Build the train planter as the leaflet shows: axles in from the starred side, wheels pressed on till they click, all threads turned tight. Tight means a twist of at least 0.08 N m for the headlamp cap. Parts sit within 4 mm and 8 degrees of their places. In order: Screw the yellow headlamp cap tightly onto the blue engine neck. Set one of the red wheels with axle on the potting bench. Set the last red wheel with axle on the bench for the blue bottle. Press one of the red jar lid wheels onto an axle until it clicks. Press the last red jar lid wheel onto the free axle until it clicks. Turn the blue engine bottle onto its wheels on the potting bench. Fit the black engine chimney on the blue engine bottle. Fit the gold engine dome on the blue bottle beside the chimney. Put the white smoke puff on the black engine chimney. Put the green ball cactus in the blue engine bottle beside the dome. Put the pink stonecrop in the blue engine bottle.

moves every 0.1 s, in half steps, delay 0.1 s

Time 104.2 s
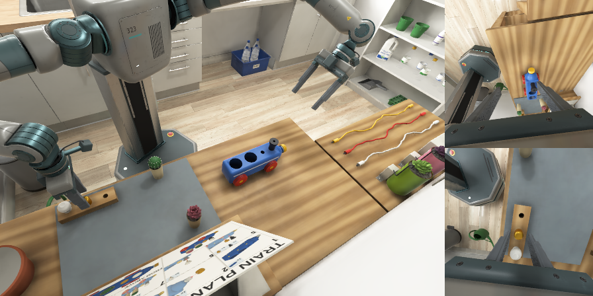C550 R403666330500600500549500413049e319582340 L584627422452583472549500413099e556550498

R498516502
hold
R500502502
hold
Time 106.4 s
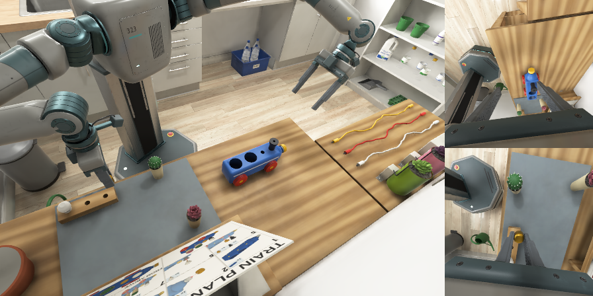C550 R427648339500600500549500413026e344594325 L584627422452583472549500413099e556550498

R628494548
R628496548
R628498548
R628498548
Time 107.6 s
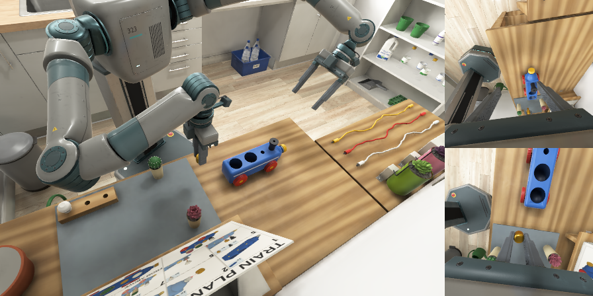C550 R493647362499600500549501413026e423607325 L584627422452583472549500413099e556550499

R628496546
R628498546
R628498546
R626500545
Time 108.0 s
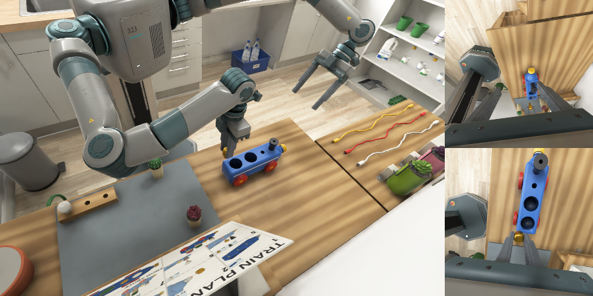C550 R515647370499600500549501413026e444605334 L584627422452583472549500413099e556550499

R619502542
R608504538
R586506529
R560506520
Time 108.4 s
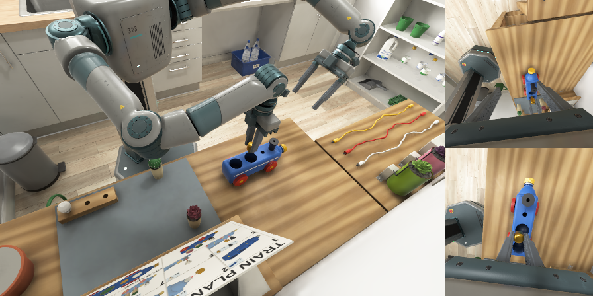C550 R536647378498600500549501413026e461601347 L584627422451583472549500413099e556550499

R537506512
R517506505
R508504501
R502502500
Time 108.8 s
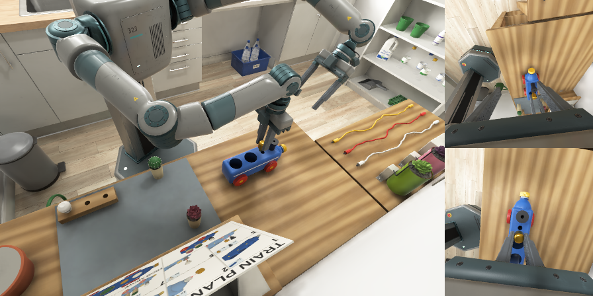C550 R545648381499600500549500413026e467600354 L584627422451583472549500413099e556550499

hold
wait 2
R498498500
R500502502e507492505
R505504503e505490505
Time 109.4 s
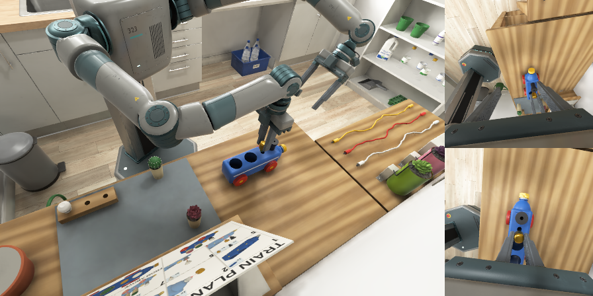C550 R546649381500600500549500413026e467600354 L584627422451583472549500413099e556550499

R507506503e505488505
R507506503e507490507
R505510503e505498507
R500510502e505500505
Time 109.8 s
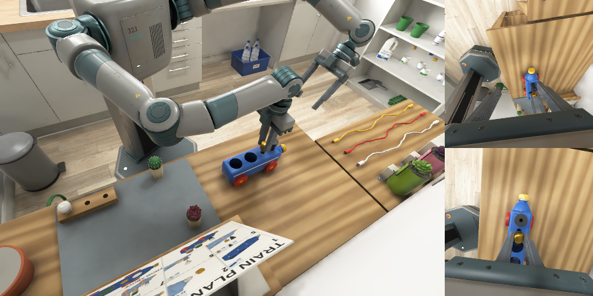C550 R547650382500600500549500413026e468598354 L584627422451583472549500413099e556550499

R498512502e505504505
R498512500e503506504
R498512500e501512504
R498512500
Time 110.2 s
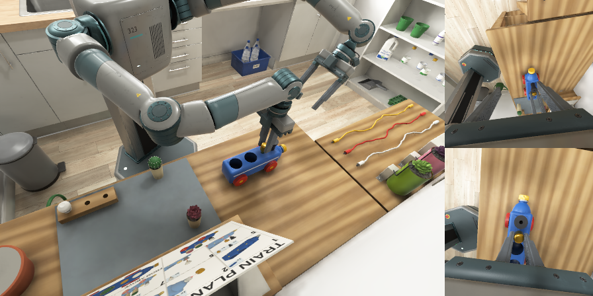C550 R548653382500600500549500413026e468598355 L584627422451583472549500413099e556550499

R496512501
R496512501
R496512499
R498510498
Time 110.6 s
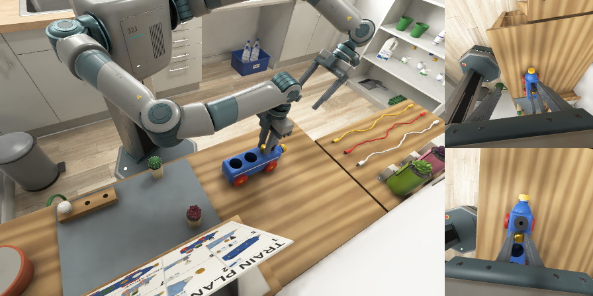C550 R548655382500600500549500413026e468600355 L584627422451583472549500413099e556550499

R498510498
hold
hold
R496500501
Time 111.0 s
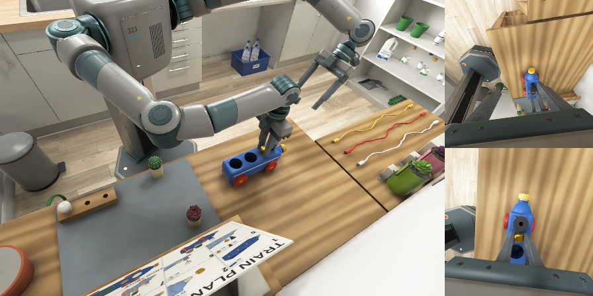C550 R548657382500600500549500413026e468601355 L584627422451583472549500413099e556550499

hold
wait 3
R498498500500502500526
hold
hold
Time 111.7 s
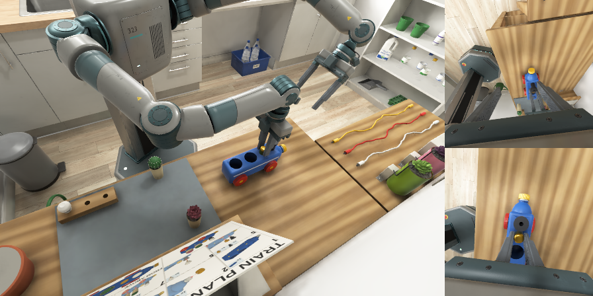C550 R548657382500600500549500413028e468601355 L584627422451583472549500413099e556550499

hold
R496490501
R496470501
R489448498
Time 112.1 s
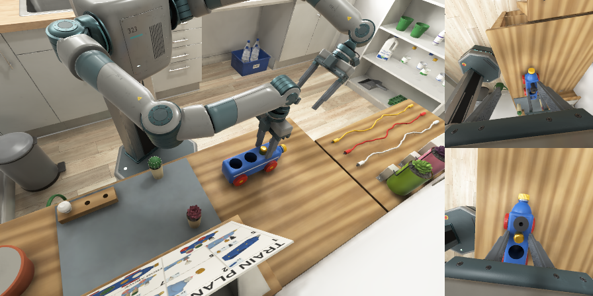C550 R548657382500600500549500413052e468601355 L584627422451583472549500413099e556550499

R474426490
R448422481
R415434468
R389456459
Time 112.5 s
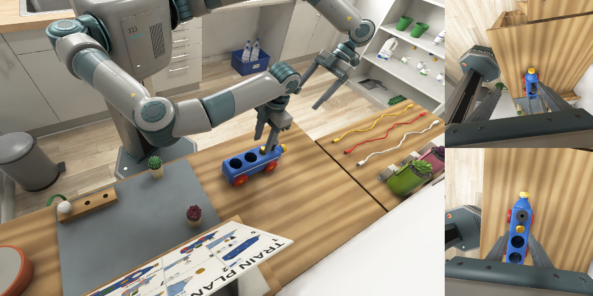C550 R543645380500600500549500413052e466596352 L584627423451583472549500413099e556550499

R372476454
R368490452
R366500453
R366504453
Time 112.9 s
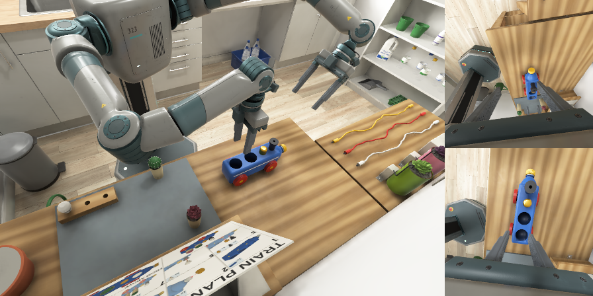C550 R522641372501600499549499413052e451596338 L584627422451583472549500413099e556550499

R366508453
R366510453
R368510452
R368510454
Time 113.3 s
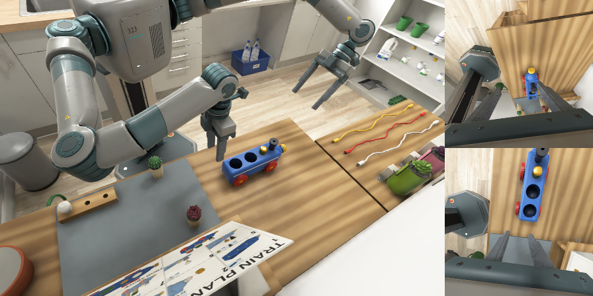C550 R500643364501600499549499413052e431599326 L584627422451583472549500413099e556550499

R368510454
R368510454
R366510455
R366510453
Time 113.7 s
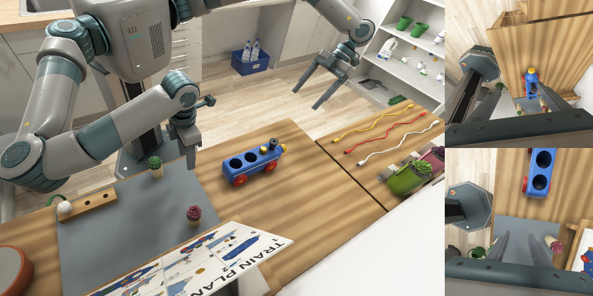C550 R478644356501600500549499413052e408600319 L584627422451583472549500413099e556550499

R368508452
R368508454
R370508454
R370508454
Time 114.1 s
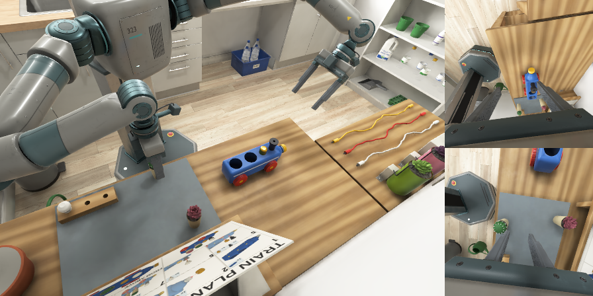C550 R456646348501600500549499413052e382600317 L584627422451583472549500413099e556550499

R370508454
R368508456
R368508456
R370508456
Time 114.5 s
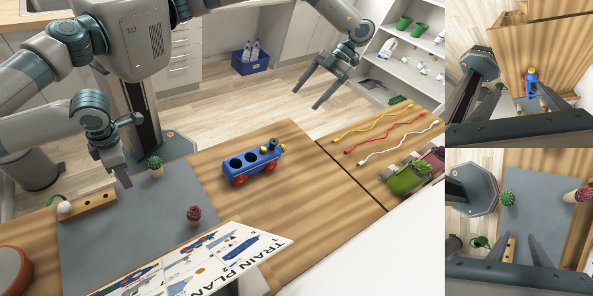C550 R434648339500600500549500413052e355596321 L584627422451583472549500413099e556550499

R370510456
R372512454
R372514454500500500500
R377518457
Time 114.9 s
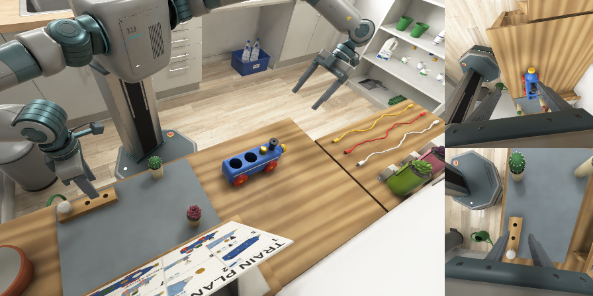C550 R412650331500600500549500413052e329587333 L584627422451583472549500413099e556550498

R390522463
R412524471
R440524480
R466520490
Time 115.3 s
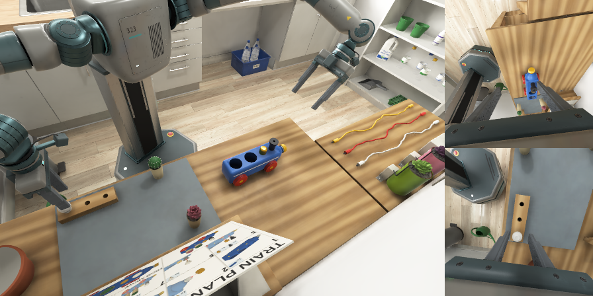C550 R394654325501600500549500413052e313577346 L584627422452583472550500413099e556550498

R483516497
R494510499
hold
R498500502
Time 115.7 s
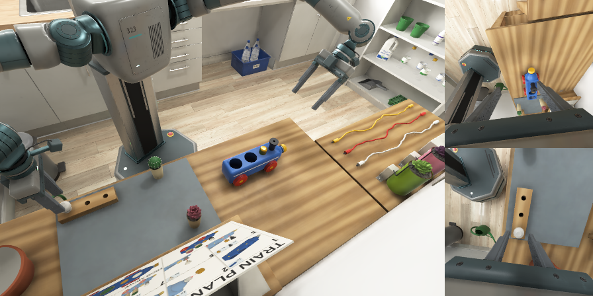C550 R391657323500600500549500413052e310575349 L584627422451583472549500413099e556550498

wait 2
R500504502
R500516502
R500530502
R498540502
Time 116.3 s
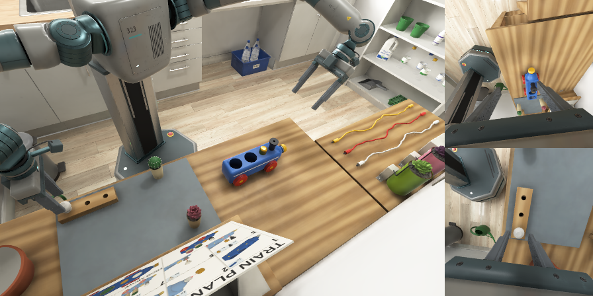C550 R391659323500600500549500413052e310575349 L584627422452583472549500413099e556550498

R498542502
R498536502
R500524502
R500514502
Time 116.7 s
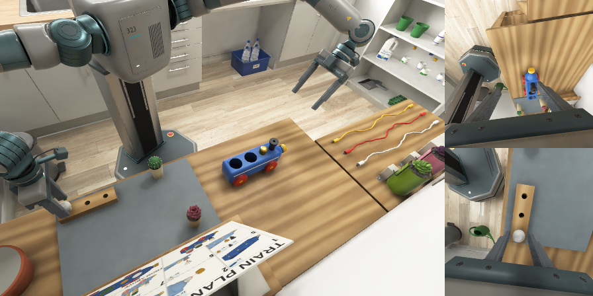C550 R390666323500600500549500413052e312576347 L584627422452583472549500413099e556550498

R500506502
hold
hold
R499498504
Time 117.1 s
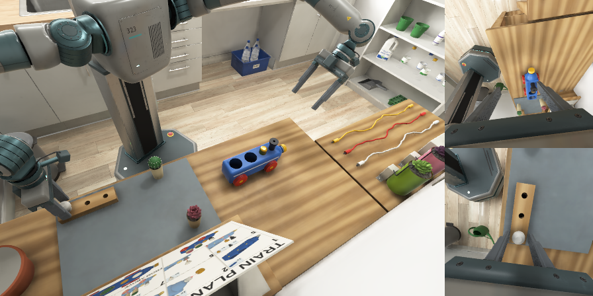C550 R390668323500600500549500413052e312576347 L584627422452583472549500413099e556550498

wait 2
R498498502500500500460
R500498502500500500460
R500498502500500500460
R500498502500500500490
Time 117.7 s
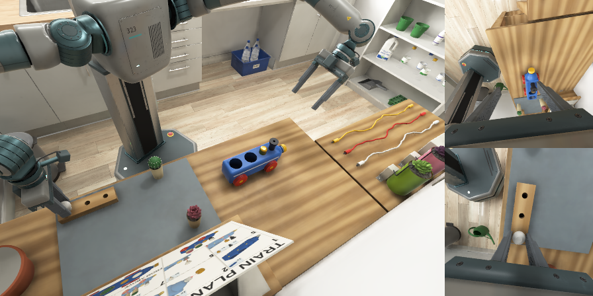C550 R390668323500600500549500413033e312576347 L584627422452583472549500413099e556550498

R498496502500500500490
R498478502500500500490
R503458504
R520436509
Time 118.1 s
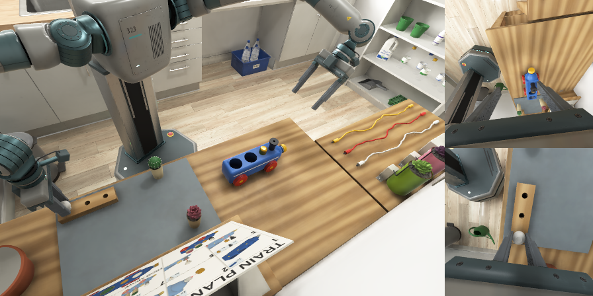C550 R390666323500600500549500413032e312576347 L584627422452583472549500413099e556550498

R544426519
R577430531
R603444541
R622458547
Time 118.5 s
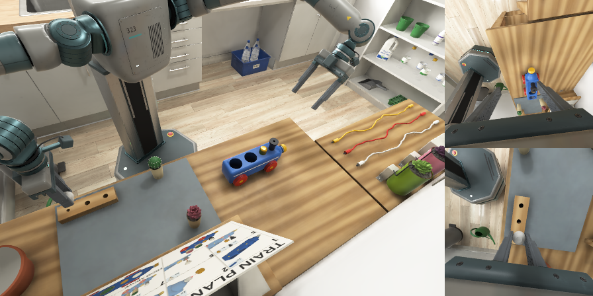C550 R399655327500600500549500413032e314577345 L584627422452583472549500413099e556550498

R629468550
R631476554
R631480554
R631482554
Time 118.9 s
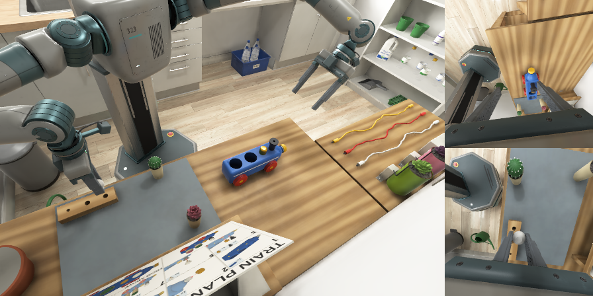C550 R421650335500600500549500413032e333589330 L584627422452583472549500413099e556550498

R631482552
R633482554
R633482554
R631482554
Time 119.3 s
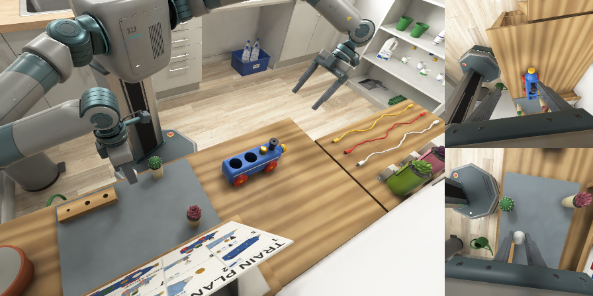C550 R443647343500600501549500413032e361600320 L584627422452583472549500413099e556550498

R631482554
R631484554
R633482552
R631484552
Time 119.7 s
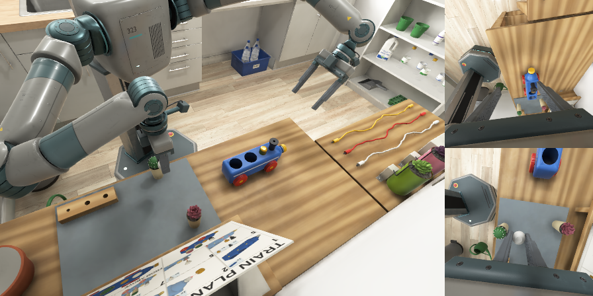C550 R466645352500600501549501413032e390605318 L584627422452583472549500413099e556550499

R631482552
R631482552
R631482552
R631482552
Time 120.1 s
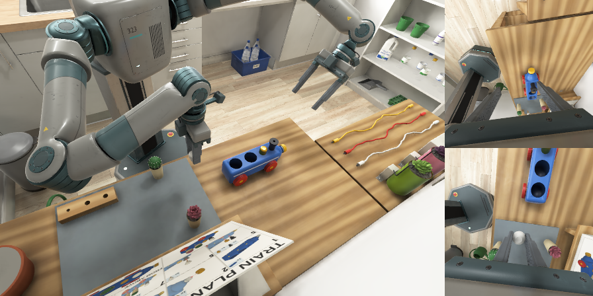C550 R489642361499600501549501413032e417606322 L584627422452583472549500413099e556550499

R631484552
R631484552
R631484552
R631482550
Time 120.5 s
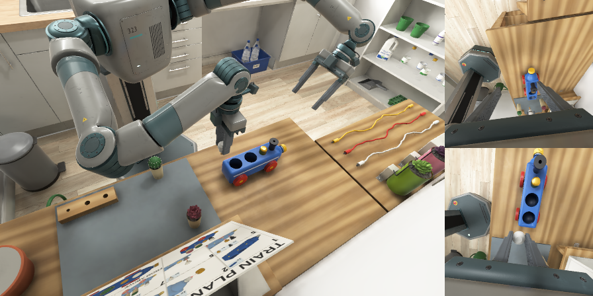C550 R511639370499600501549501413032e439603331 L584627422452583472549500413099e556550499

R631484550
R631484550
R628486548
R620488546
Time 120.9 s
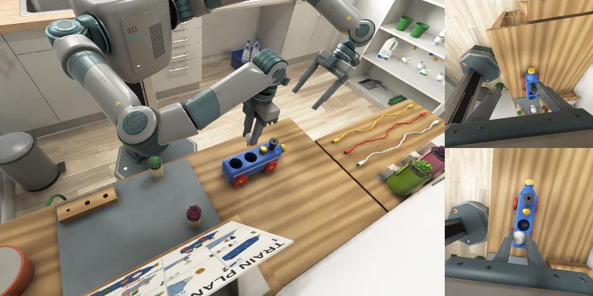C550 R534637378499600501549501413032e458597345 L584627422452583472549500413099e556550499

R607492540
R580498528
R556500519
R530504509
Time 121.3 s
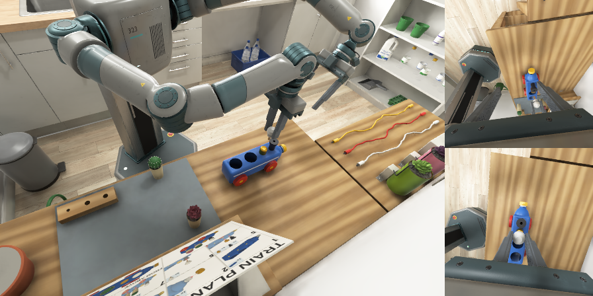C550 R552636385499600500549501413032e473591360 L584627423451583472549500413099e556550499

R515504503500498498500
hold
hold
hold
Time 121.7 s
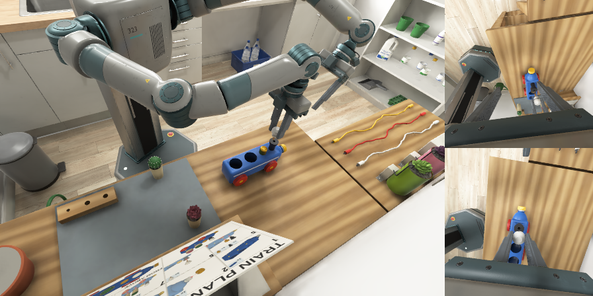C550 R555637386500600500550500413032e475590364 L584627422451583472549500413099e556550499

hold
R498500500
R500502502
R503506504e508490509
R503508506e505488507
R503508504e507486507
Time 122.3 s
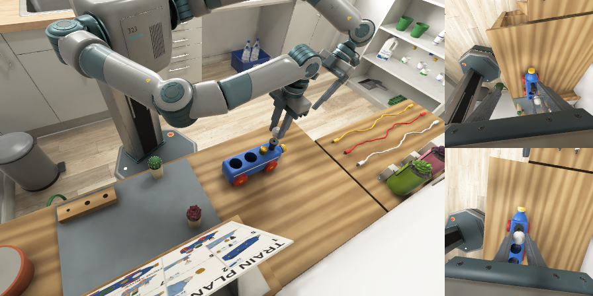C550 R556637387500600500550500413032e476590364 L584627422451583472549500413099e556550499

R503508504
R500510502
R500510500
R498512500
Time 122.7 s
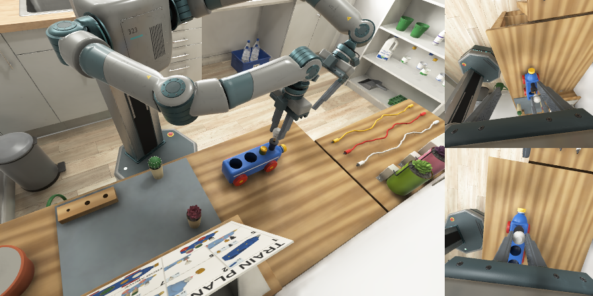C550 R557639387500600500550500413032e476589365 L584627422451583472549500413099e556550499

R496512499
R496512501
R496512499
R496512501
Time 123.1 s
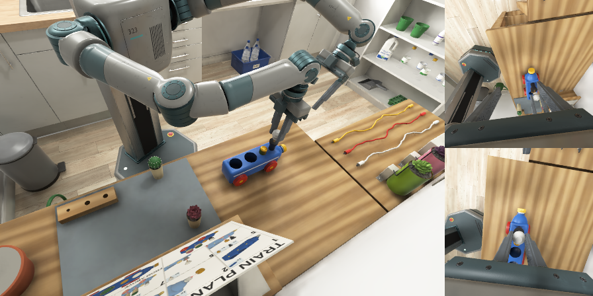C550 R557642387500600500550500413032e476590364 L584627422451583472549500413099e556550499

R496512501
R498510500
R498508498
R498506498
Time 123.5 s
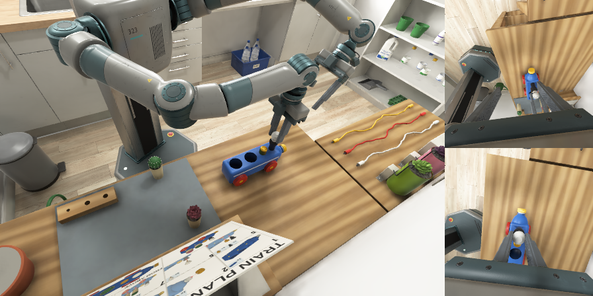C550 R557644387500600500550500413032e476591364 L584627422451583472549500413099e556550499

hold
R496500501
hold
hold
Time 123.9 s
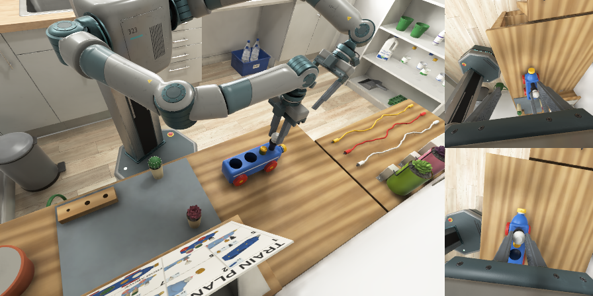C550 R557645387500600500550500413032e476592364 L584627422451583472549500413099e556550499

hold
hold
R496498501500500500534
hold
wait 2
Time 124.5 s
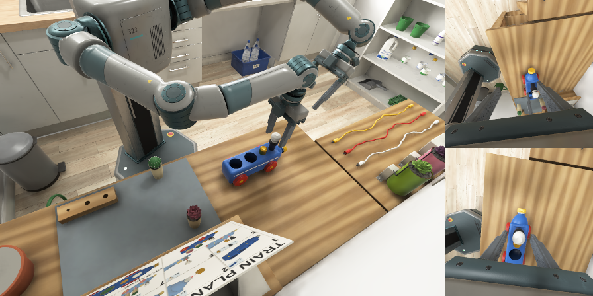C550 R557645387500600500550500413066e476592364 L584627422451583472549500413099e556550499

R498490500
R498472498
R489450498
R475434494
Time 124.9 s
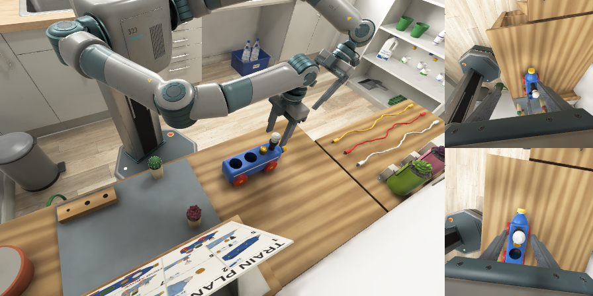C550 R557643387500600500550500413066e476591364 L584627422451583472549500413099e556550499

R445434487
R411452481
R383474472
R369494470
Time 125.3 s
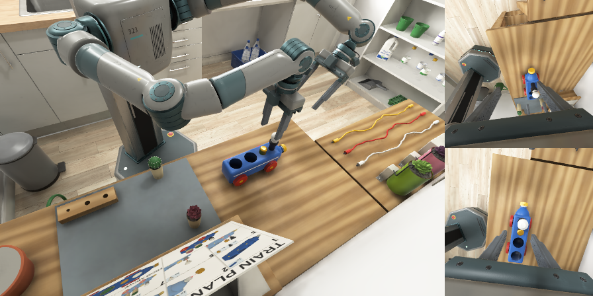C550 R547633385501600500550499413066e471587358 L584627423451583472549500413099e556550499

R364506467
R363514469
R363516469
R363518471
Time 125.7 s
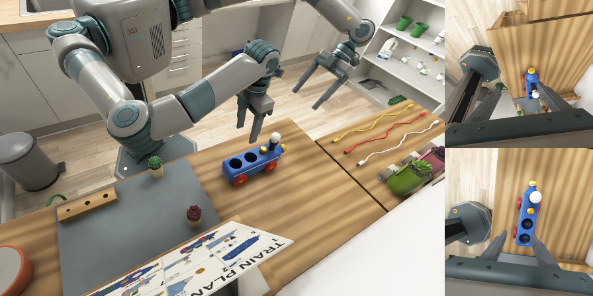C550 R525634380501600500550499413066e456591342 L584627422451583472549500413099e556550499

R363520471
R363520471
R363520469
R365520469500502502500
